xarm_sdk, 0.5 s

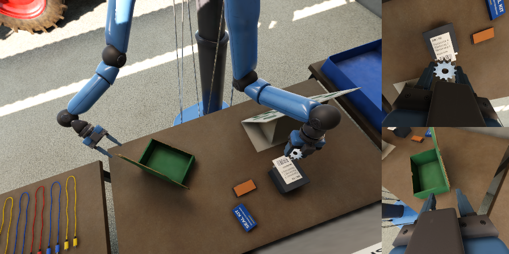R 630 -65 988, -2 75 -67, 100 2 0, 52. L 249 594 1004, 14 8 -99, 46 -89 -1, 53. Base. Camera 617 442 1717, -32 -33 -89, -55 83 -11
right.set_servo_cartesian([629.8, -64.6, 988.0, -180.0, -48.2, 91.4])
right.set_gripper_position(469)
left.set_servo_cartesian([249.2, 594.1, 1004.3, -179.7, -9.1, 27.0])
left.set_gripper_position(477)
base.move(0.0, 0.0, 0.0)

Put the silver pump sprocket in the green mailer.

right.set_servo_cartesian([629.8, -64.7, 988.0, -180.0, -48.2, 91.4])
left.set_servo_cartesian([330.8, 491.7, 1052.7, -182.6, -27.0, 46.8])
left.set_gripper_position(388)
base.move(-0.1, 0.0, 0.0)
